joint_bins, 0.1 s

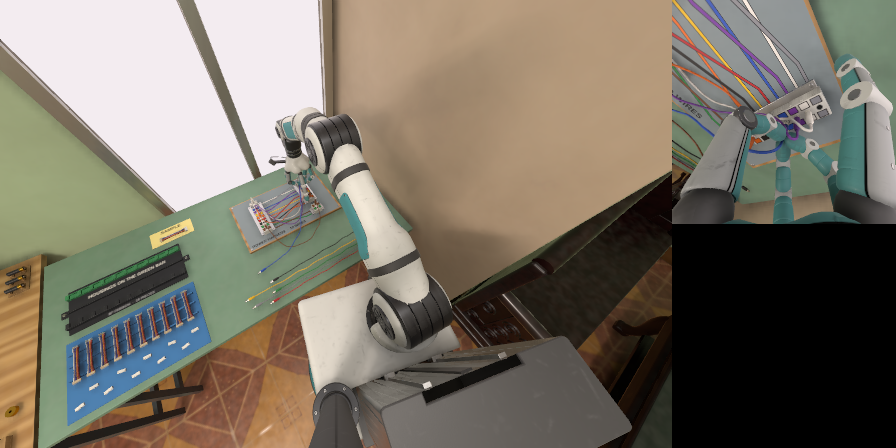R joints -10 60 64 -1 64 83, 700 106 64, -13 -5 -99, 31 -95 0, 2, tips 0 -9 133, 89 -29 145, 5 7 134, -6 7 133, -90 -30 145. Torso joints 701. Base. Camera 9 167 832, 50 -16 -85, -29 -96 0

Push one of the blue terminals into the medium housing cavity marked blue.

128 128 128 128 128 128 0 128 128 128 128 128 128 128 128 128 128 128 128 128 128 128 128 128 128 128
